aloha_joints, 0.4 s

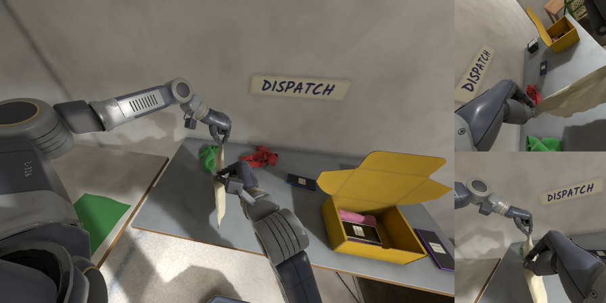R joints -42 17 -4 129 -16 -77 69, 409 87 319, 32 76 -57, 95 -25 20, 0, tips 15 38 126, 17 52 126, 7 45 63, -10 43 56, -22 42 51. L joints 39 104 -96 72 128 -55 -49, 592 123 296, 13 0 -99, -33 94 -4, 0, tips 15 -41 125, 16 -54 126, 6 -45 63, -10 -43 56, -22 -42 51. Torso joints 617. Base. Head 10 42. Camera 116 16 684, 73 13 -67, 17 -98 0
[0.680, 1.816, -1.678, 1.253, 2.236, -0.955, -0.851, 0.00, 0.015, -0.041, 0.125, 0.016, -0.054, 0.126, 0.006, -0.045, 0.063, -0.010, -0.043, 0.056, -0.022, -0.042, 0.051, -0.736, 0.299, -0.076, 2.248, -0.288, -1.345, 1.197, 0.00, 0.015, 0.038, 0.126, 0.017, 0.052, 0.126, 0.007, 0.045, 0.063, -0.010, 0.043, 0.056, -0.022, 0.042, 0.051, 0.617, 0.000, 0.000, 0.000, 0.175, 0.735]

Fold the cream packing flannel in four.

[0.679, 1.816, -1.679, 1.252, 2.236, -0.955, -0.851, 0.00, 0.016, -0.052, 0.120, 0.018, -0.043, 0.122, 0.006, -0.045, 0.063, -0.011, -0.042, 0.056, -0.021, -0.041, 0.052, -0.726, 0.120, -0.047, 2.259, -0.257, -1.043, 1.396, 0.00, 0.016, 0.054, 0.120, 0.018, 0.039, 0.121, 0.007, 0.045, 0.063, -0.011, 0.043, 0.056, -0.021, 0.041, 0.052, 0.617, 0.000, 0.000, 0.000, 0.175, 0.735]
